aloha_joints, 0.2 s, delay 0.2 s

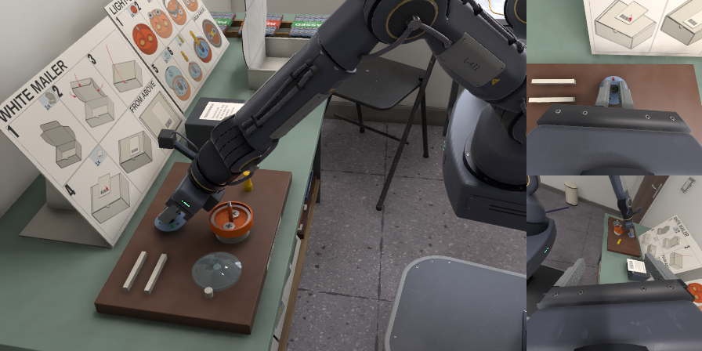R joints 6 18 3 98 45 74 43, 447 -88 317, 0 90 -43, 89 20 40, 110. L joints 30 40 1 91 29 4 120, 602 444 56, 65 6 -76, 9 -100 0, 15. Torso joints 496. Base. Camera 149 1024 670, 33 -72 -61, -92 -38 -5
[0.525, 0.690, 0.021, 1.586, 0.500, 0.062, 2.103, 0.14, 0.112, 0.313, 0.058, 1.704, 0.793, 1.291, 0.752, 1.00, 0.496, 0.000, 0.000, 0.000]

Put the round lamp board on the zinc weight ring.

[0.493, 0.647, -0.015, 1.608, 0.507, 0.087, 2.115, 0.07, 0.112, 0.312, 0.057, 1.704, 0.793, 1.291, 0.752, 1.00, 0.496, 0.000, 0.000, 0.000]
